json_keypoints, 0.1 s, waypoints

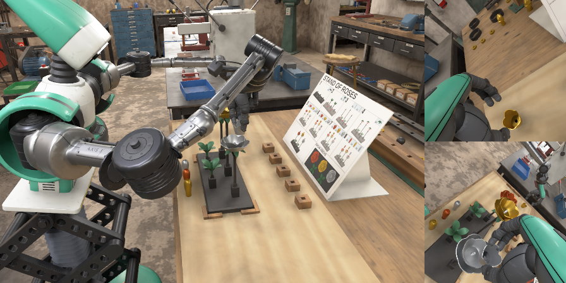R 514 -116 263, 0 0 -100, -15 99 0, 30, tips 15 25 124, 24 70 125, 6 69 125, -10 42 59, -22 41 53. L 652 465 88, 0 0 -100, -100 -6 0, 43, tips 15 -18 125, 24 -76 126, 6 -76 125, -10 -40 66, -21 -39 59. Base. Camera 360 -895 598, 9 89 -44, 99 -12 -4
{"right": {"points": [513.4, -116.2, 382.5, 517.6, -141.1, 262.6, 510.1, -91.8, 262.5], "thumb": [15.2, 24.6, 124.4], "index": [23.8, 69.8, 125.1], "middle": [6.0, 69.1, 124.9], "ring": [-10.4, 41.7, 59.1], "little": [-21.6, 40.5, 53.4]}, "left": {"points": [651.2, 465.1, 208.5, 620.0, 463.5, 88.4, 683.0, 467.3, 88.5], "thumb": [15.0, -17.6, 124.5], "index": [23.9, -75.8, 125.7], "middle": [6.2, -75.8, 125.1], "ring": [-10.1, -40.3, 65.9], "little": [-21.1, -39.1, 59.4]}, "base": [0.0, 0.0, 0.000]}

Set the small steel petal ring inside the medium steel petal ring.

{"right": {"points": [515.9, -113.3, 375.3, 519.5, -130.5, 255.3, 514.2, -95.9, 255.3], "thumb": [15.3, 29.9, 123.1], "index": [23.5, 66.7, 124.5], "middle": [6.0, 66.9, 124.3], "ring": [-9.7, 41.2, 59.8], "little": [-21.0, 40.5, 53.7]}, "left": {"points": [650.2, 464.5, 208.1, 619.1, 463.7, 87.9, 683.3, 466.8, 88.4], "thumb": [15.1, -17.7, 124.5], "index": [23.9, -75.9, 125.7], "middle": [6.2, -76.2, 125.4], "ring": [-10.2, -40.2, 65.9], "little": [-20.8, -39.1, 59.3]}, "base": [0.1, 0.1, 0.000]}
